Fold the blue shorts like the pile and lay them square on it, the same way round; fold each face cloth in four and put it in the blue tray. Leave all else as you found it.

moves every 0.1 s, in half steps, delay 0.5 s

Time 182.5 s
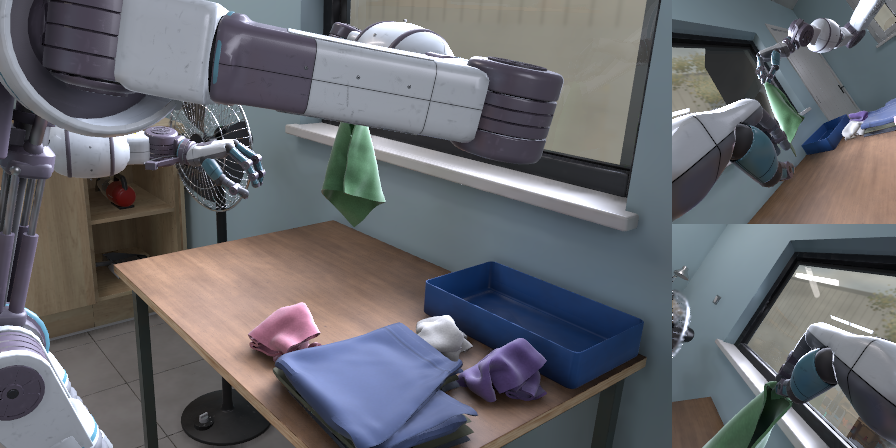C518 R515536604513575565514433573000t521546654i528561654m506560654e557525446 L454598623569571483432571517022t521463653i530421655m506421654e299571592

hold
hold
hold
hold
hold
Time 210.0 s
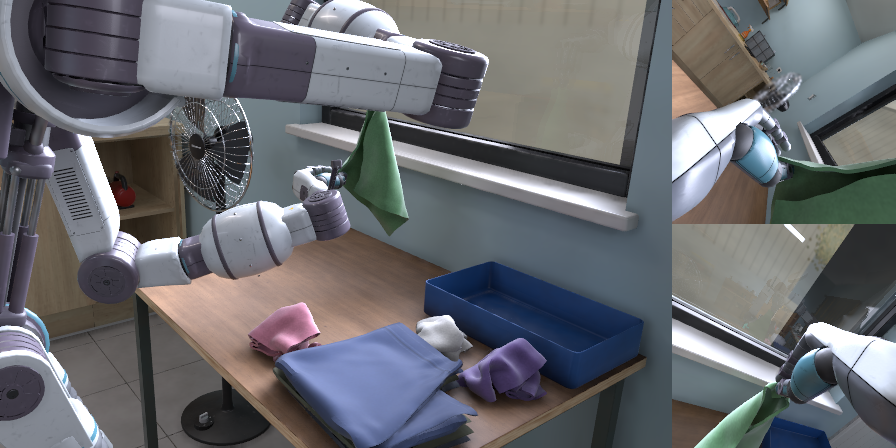C518 R530540614538591519581458540000t520546654i528560654m506560654e545523494 L504590621550500587587500450018t522463653i530424655m506424654e395623549

Lt499496500i500506500m500505500
Lt500496500i500506500m500505500
Lt500495500i500506499m500505500
Lt500494500
Lt501493498i499507498m500502499
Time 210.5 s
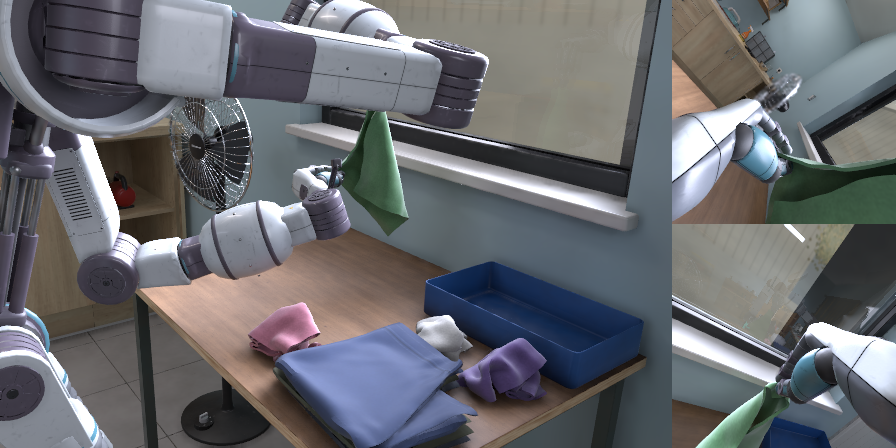C518 R530540614538591519581458540000t520546654i528560654m506560654e545523494 L504589619550500587587500450004t522457653i530432655m506432654e395623549

Lt502481494i499513495m501506497
Lt503471489i498520492m501510495
Lt504468487i498522490m501511494
Li495520491
Li493518492m501509495
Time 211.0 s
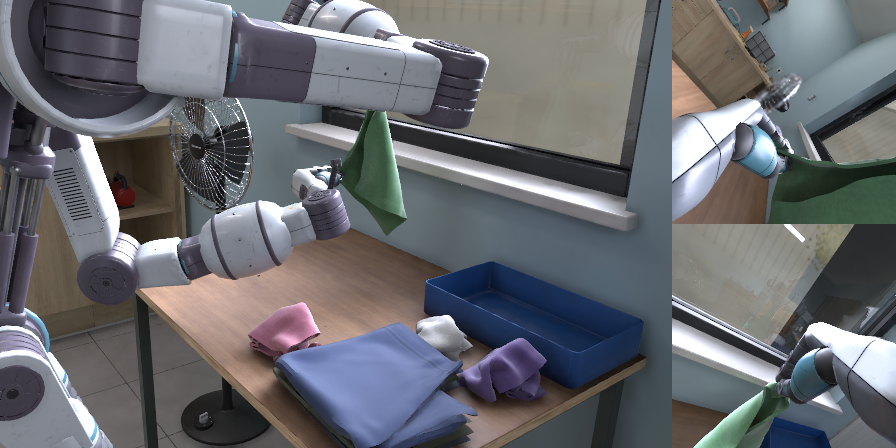C518 R530540614538591519581458540000t520546654i528560654m506560654e545523494 L504589619550500587587500450000t521455655i530436655m506438655e395623549

Li496520491
hold
hold
hold
hold
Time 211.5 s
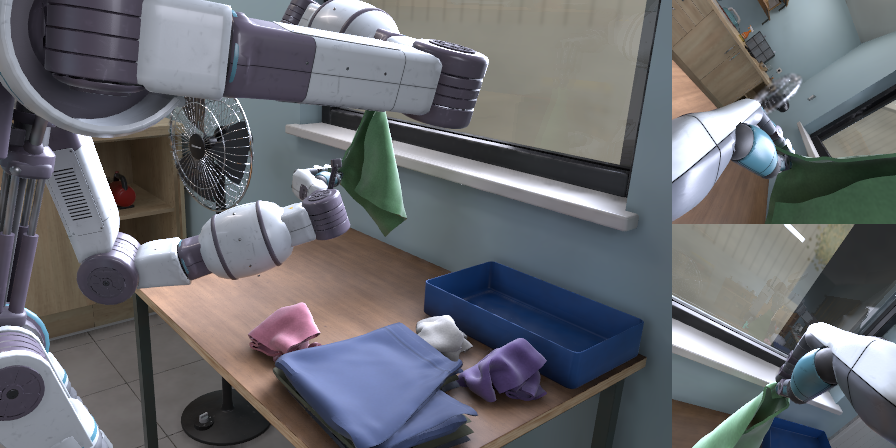C518 R530540614538591519581458540000t520546654i528560654m506560654e545523494 L504589619550500587587500450000t520453653i531438655m506440654e395623549

hold
hold
hold
hold
hold
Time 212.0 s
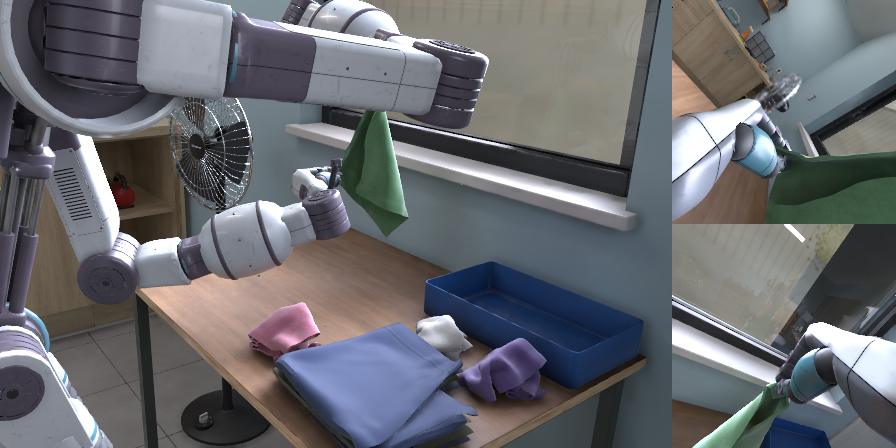C518 R530540614538591519581458540000t520546654i528560654m506560654e545523494 L504589619550500587587500450000t519453653i529437655m506440654e395623549

hold
hold
hold
hold
hold
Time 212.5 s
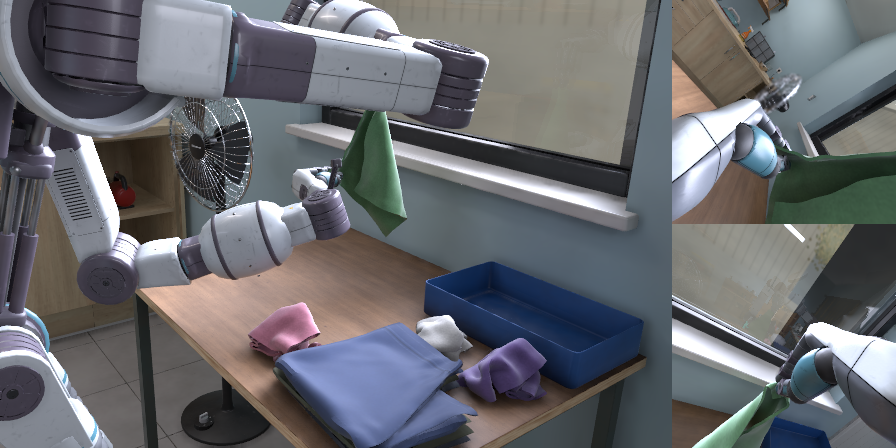C518 R530540614538591519581458540000t520546654i528560654m506560654e545523494 L504589619550500587587500450000t519453653i529437655m506440654e395623549

hold
R499500498 L497498502500504504500
R500502496501498502500 L494498506502508508500
R499504494502496503500 L491496508501512511500
R498504492503494505500 L489494509503516514500
R498504492503494505500 L485492511504518516500e446496538
R499506489503492505500 L484494512504518519500e440494543
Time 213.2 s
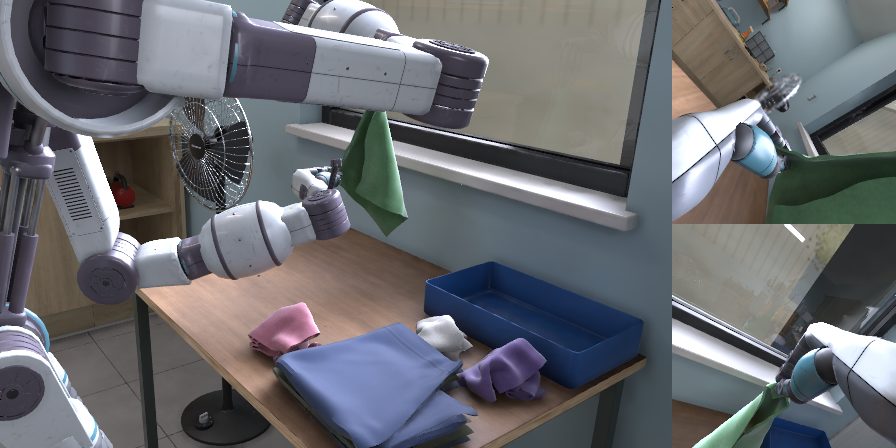C518 R530540614538591519581458540000t520546654i528560654m506560654e545523494 L504589619550500587587500450000t519453653i529437655m506440654e395623549

R498508488503492505500 L482494513504520519500
R496510489502492508500 L484492512505520520500
R496508489502494508500 L484492512505520520500
R498508488504494507500 L484492512504520519500
R495510487503492505500e508506473 L481492511505520518500
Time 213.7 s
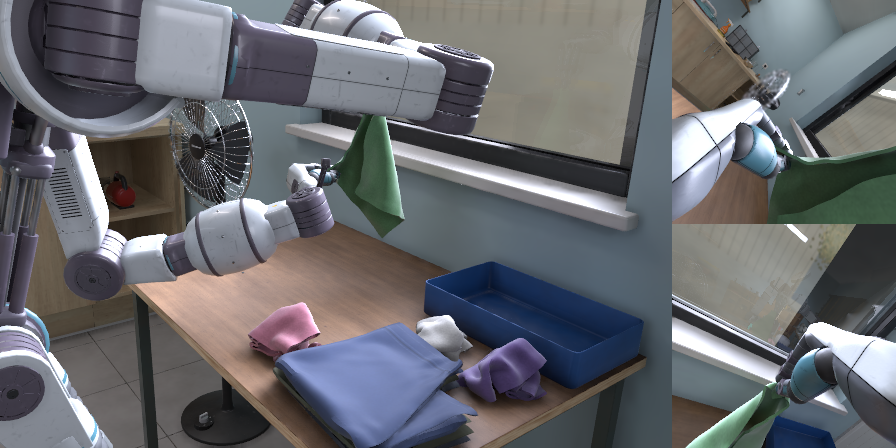C518 R529541612534591522581459542000t520546654i528560654m506560654e546525491 L502588621559504581580511441000t519453653i529437655m506440654e385623554

R495512487503492505500 L481492511505520518500
R495510487504494507500 L481492511504520519500
R492514486502492508500 L483494510505520520500
R494512485501492506500 L483492510505520520500
R494512485503492505500 L482492513504520519500e440460557
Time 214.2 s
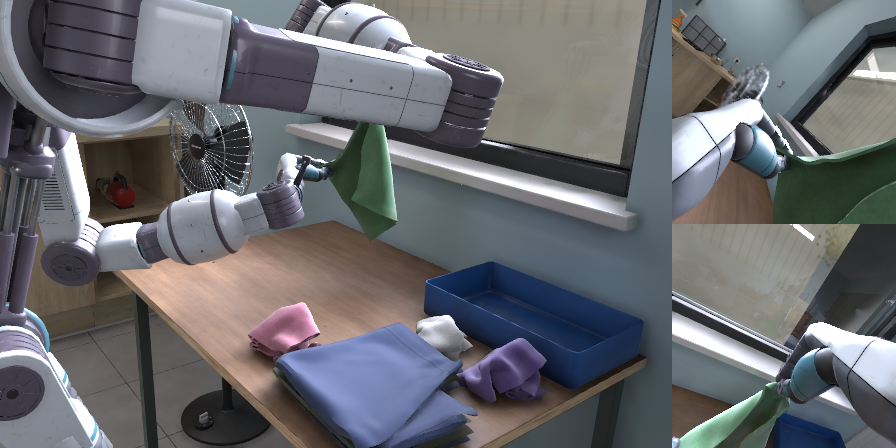C518 R528543609528592526580463547000t520545654i528560654m506560654e548528484 L498587624571513570565526429000t519453654i529437655m507440654e370620565

R491516484504492507500 L481492511504520519500e441454561
R491516484504494507500 L480490509504520519500e441452559
R490514483502494508500 L482490508504520519500
R490516483501492506500 L482492508505520520500
R490518483503492505500 L482490508505520520500
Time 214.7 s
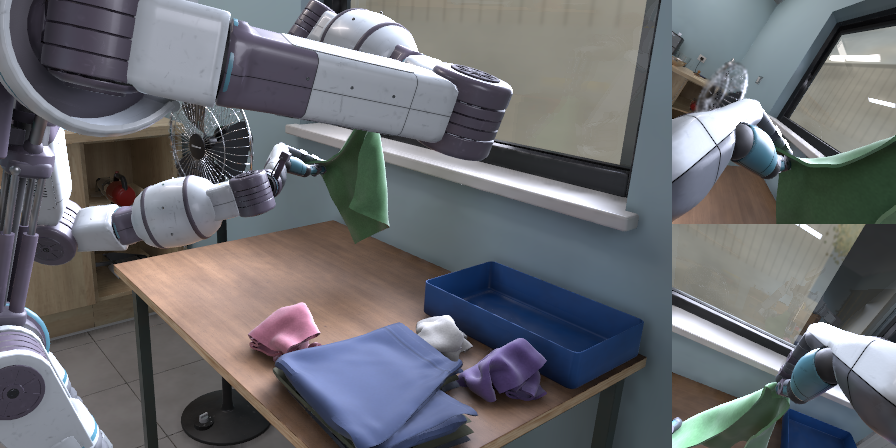C518 R526546606521593530579466551000t520546654i528560654m506560653e550531477 L494585626579524557546539420000t519453654i529437655m507440654e354613577

R488518484503492505500 L481492506502520520500
R487518485504492507500e502512471 L482492505504520519500
R488518486502492508500 L482492505505520520500
R487520485502492508500 L482492505505520520500
R487522485503494505500 L482492505502522520500
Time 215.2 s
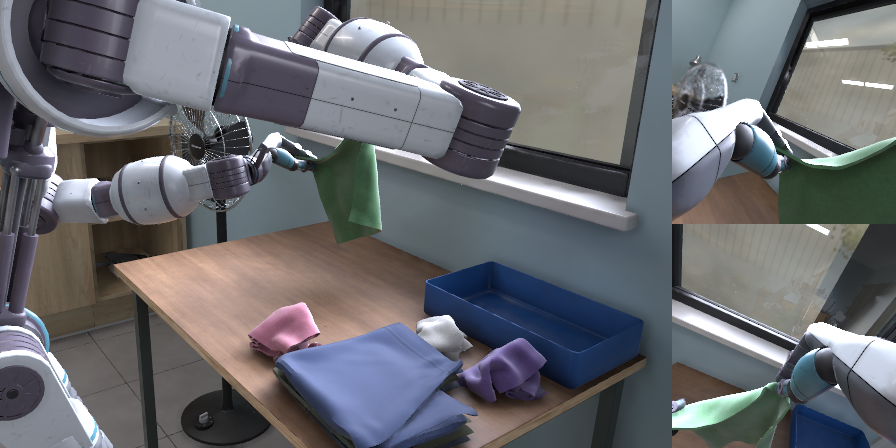C518 R523550602513593534577469556000t520546654i528560654m506560653e551536470 L490583628582536544524548416000t519453654i528438655m507440654e339600592

R487522485503494505500 L482490505502522520500e463406556
R484520484503492505500 L482490505505520520500e467402555
R484522484502492508500 L482492505505520520500
R484524484502492508500 L483492503504520519500
R484522484504492507500 L485490502504520519500
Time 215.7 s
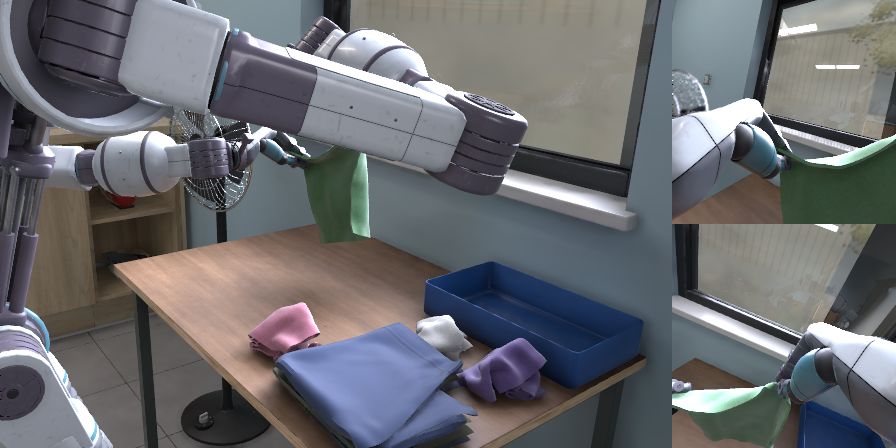C518 R520555598506593537575472560000t520546654i528560654m506560653e552540462 L485582629581549531499554416000t519454654i528438655m507440654e327582605

R484524484503492505500e498512471 L485492502505520520500
R482524485503492505500e499512473 L485494502505520520500
R482522485504492507500e497514474 L484496500502520520500
R482526485502494508500e496518472 L483498498502520520500
R482524485504494507500 L486494499505520520500
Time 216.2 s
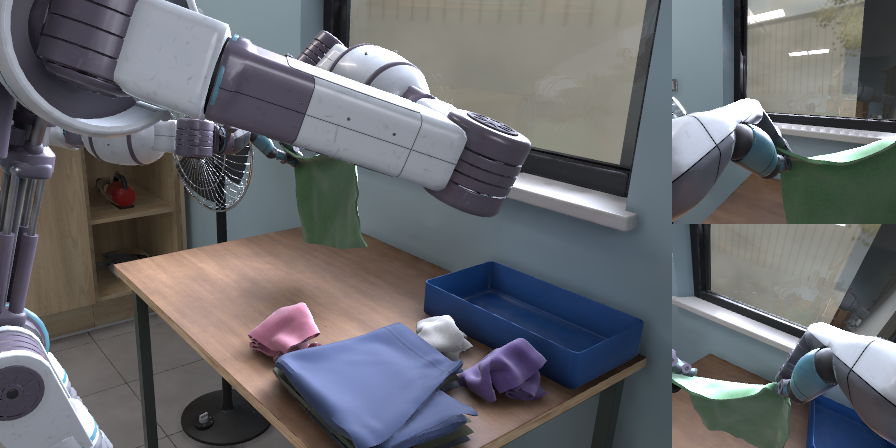C518 R515561594498592539572474564000t520546654i528560654m506560653e551545455 L480580630576562518475554420000t520454654i528438655m507440654e319558618

R480524486503492505500 L485496497505520520500
R480528486501492506500 L485500497502520520500
R479522487503492505500 L486498496502520520500
R479524487504492507500 L486498496505520520500
R479526487502492508500 L484498495505520520500
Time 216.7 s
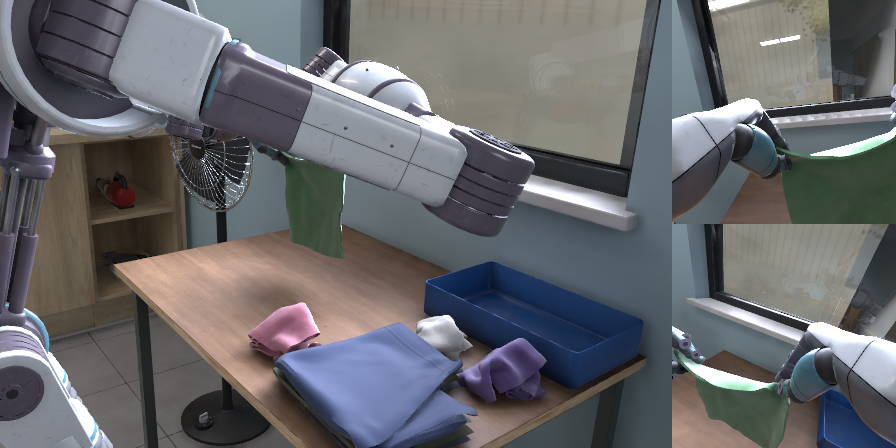C518 R510568590491591541569476568000t520546654i528560654m506560653e550549448 L476580629566575508452550428000t520454654i528437655m507440654e315535626

R479524487502492508500 L485498495504520519500
R479524487503494505500e495510480 L487498494503520517500
R481522490503494505500 L487500494502518515500
R484516493502494503500 L488500495502514512500
R490512494502496503500 L493502495501510511500
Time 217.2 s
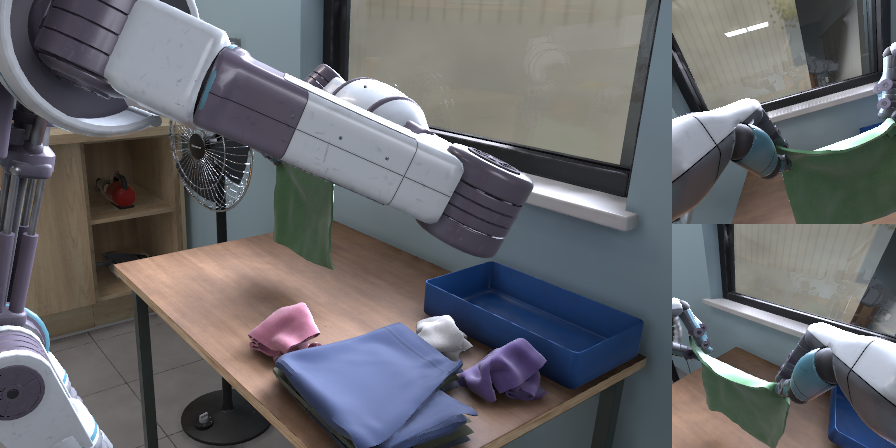C518 R505574587483589543565477572000t520546654i528560654m506560653e549554442 L472580628552585501432542441000t520454654i528437655m507440654e314519628

R494506497 L496500498
hold
R500500500
hold
hold
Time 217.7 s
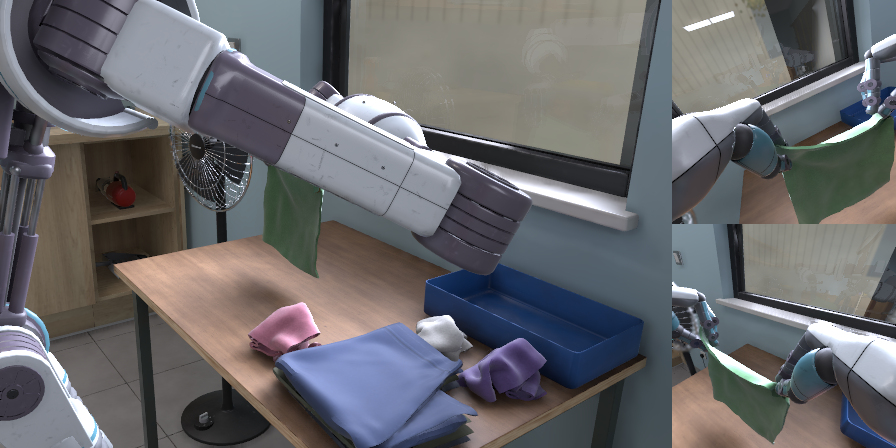C518 R499580584477587544562479575000t520546654i528560654m506560653e547557437 L468580626539592496418533454000t520454654i528437655m507440654e313512628

hold
hold
R502498499
hold
hold
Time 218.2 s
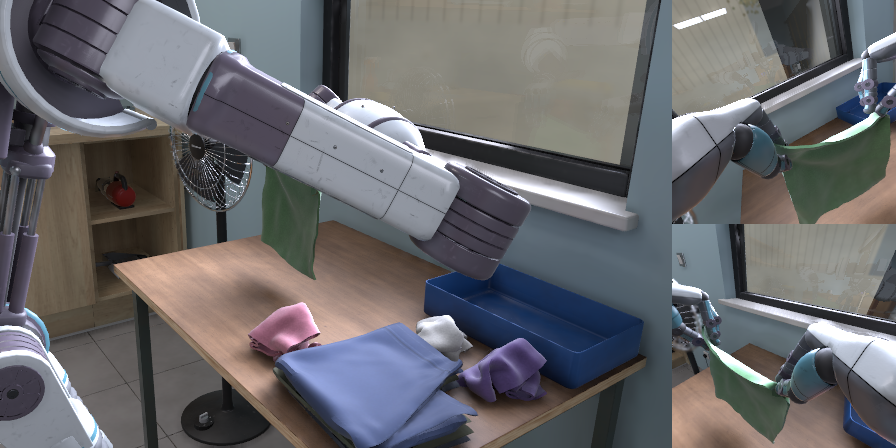C518 R498580584475586544562479576000t520546654i528560654m506560653e547558436 L467580626537593496416531456000t520454654i528437655m507440654e313512628

hold
hold
hold
hold
hold
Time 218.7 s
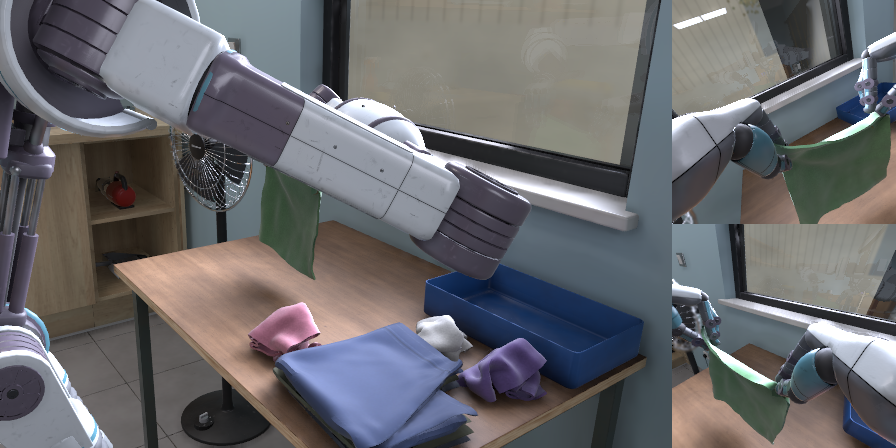C518 R498580583475586544562479576000t520546654i528560654m506560653e547558436 L467580626537593496416531455000t520454654i528437655m507440654e313512628

R498504497 L496508498
R495510496 L493516495
R492516493 L492524493
R492520493 L492530493
R493526495 L493538495501500502500
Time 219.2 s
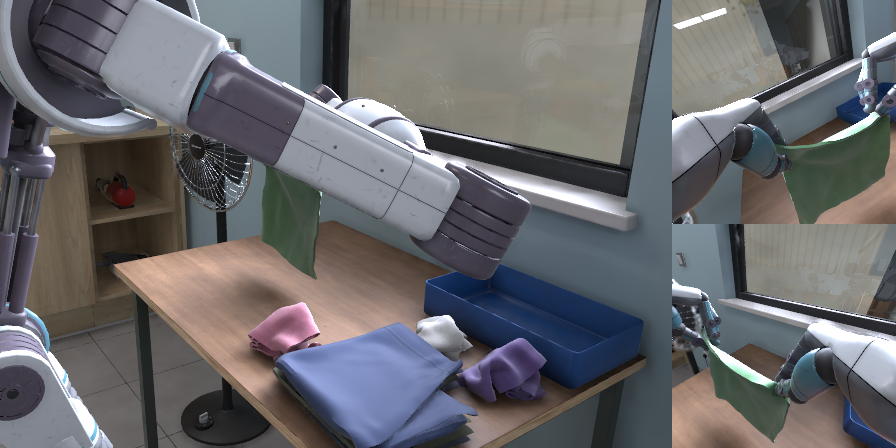C518 R498580583475586544562479576000t520546654i528560654m506560653e547558436 L467580626537593495416531455000t520454654i528437655m507440654e313512628

R496530498 L495542496
R499532498 L499544498
R503536501e494508494 L501544502
R508536507500498500500e496506498 L508540507
R516536512e496508500 L516536512
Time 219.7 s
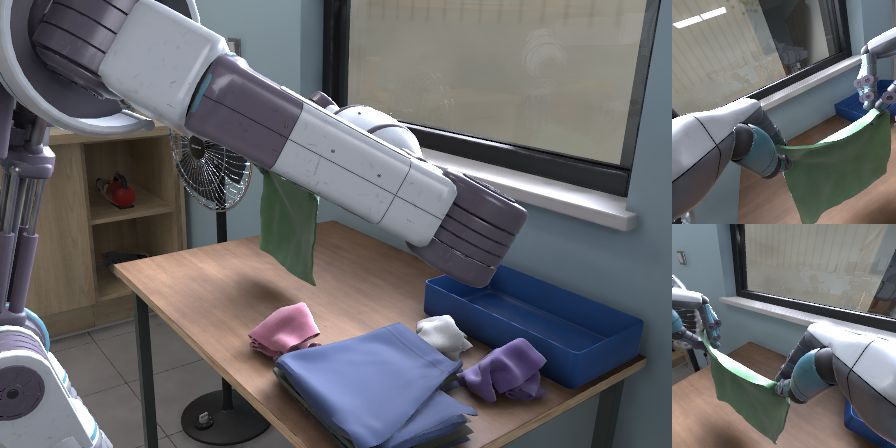C518 R497584582475586544562479576000t520546654i528560654m506560653e546560435 L465586624536593496416531456000t520454654i528437655m507440654e313512628

R521538513 L521536516
R523534517500500500500 L523532517
R526532517497500502500 L524530518499500503500
R527530519495500503500 L527530519498498508500
R528528521493502504500 L531528522498498508500
